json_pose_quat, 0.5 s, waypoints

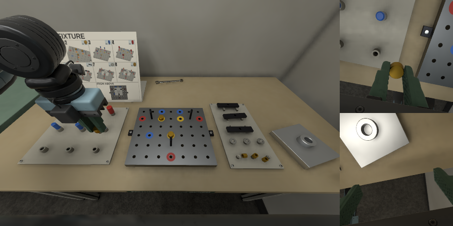R 321 -522 136, 0 0 -100, 0 -100 0, 110. L 401 210 115, 0 0 -100, 0 -100 0, 21. Base. Head 0 48. Camera 214 0 384, 67 0 -74, 0 -100 0
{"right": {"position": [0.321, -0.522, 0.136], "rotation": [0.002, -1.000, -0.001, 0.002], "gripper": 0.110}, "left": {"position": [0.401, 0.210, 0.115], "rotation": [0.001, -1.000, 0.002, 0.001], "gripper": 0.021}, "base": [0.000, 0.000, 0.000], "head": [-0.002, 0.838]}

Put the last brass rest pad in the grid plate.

{"right": {"position": [0.321, -0.522, 0.135], "rotation": [0.003, -1.000, -0.001, 0.003]}, "left": {"position": [0.478, 0.038, 0.115], "rotation": [-0.003, -1.000, 0.003, 0.002], "gripper": 0.011}, "head": [-0.005, 0.837]}
